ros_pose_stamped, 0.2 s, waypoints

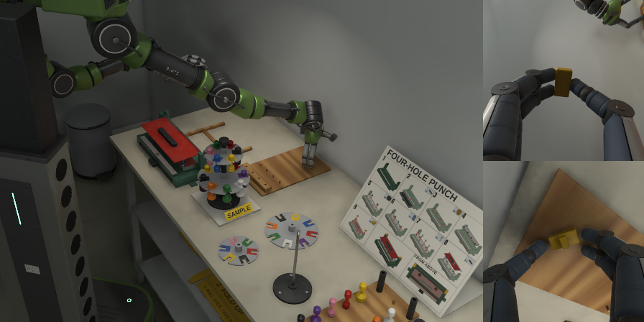R 475 -752 825, -3 0 -100, -99 11 3, 42, tips 0 -30 145, 12 30 147, -12 30 147. L 584 -324 1077, -2 -98 18, 16 -18 -97, 15, tips 0 15 145, 12 -16 146, -12 -17 146. Base. Camera -1245 -863 2038, 79 17 -58, 22 -97 2
right_pose: {position: {x: 0.4749, y: -0.7521, z: 0.8252}, orientation: {x: 0.666, y: -0.746, z: -0.007, w: 0.011}}
right_gripper: {position: 0.0425}
right_thumb: {thumb_x: 0.0000, thumb_y: -0.0298, thumb_z: 0.1452}
right_index: {index_x: 0.0115, index_y: 0.0298, index_z: 0.1469}
right_middle: {middle_x: -0.0115, middle_y: 0.0297, middle_z: 0.1471}
left_pose: {position: {x: 0.5837, y: -0.3235, z: 1.0766}, orientation: {x: 0.059, y: 0.638, z: -0.766, w: 0.057}}
left_gripper: {position: 0.0146}
left_thumb: {thumb_x: 0.0000, thumb_y: 0.0151, thumb_z: 0.1448}
left_index: {index_x: 0.0115, index_y: -0.0163, index_z: 0.1465}
left_middle: {middle_x: -0.0115, middle_y: -0.0169, middle_z: 0.1460}
base: {forward: 0.0000, left: 0.0000, turn_left: 0.000}

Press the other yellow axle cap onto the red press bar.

right_pose: {position: {x: 0.4741, y: -0.7516, z: 0.8229}, orientation: {x: 0.665, y: -0.747, z: -0.009, w: 0.013}}
right_gripper: {position: 0.0317}
right_thumb: {thumb_x: 0.0000, thumb_y: -0.0258, thumb_z: 0.1462}
right_index: {index_x: 0.0115, index_y: 0.0238, index_z: 0.1469}
right_middle: {middle_x: -0.0115, middle_y: 0.0237, middle_z: 0.1470}
left_pose: {position: {x: 0.5839, y: -0.3240, z: 1.0763}, orientation: {x: 0.059, y: 0.638, z: -0.765, w: 0.057}}
left_gripper: {position: 0.0000}
left_thumb: {thumb_x: 0.0000, thumb_y: 0.0086, thumb_z: 0.1421}
left_index: {index_x: 0.0115, index_y: -0.0087, index_z: 0.1439}
left_middle: {middle_x: -0.0115, middle_y: -0.0114, middle_z: 0.1443}
base: {forward: 0.0001, left: 0.0000, turn_left: 0.000}
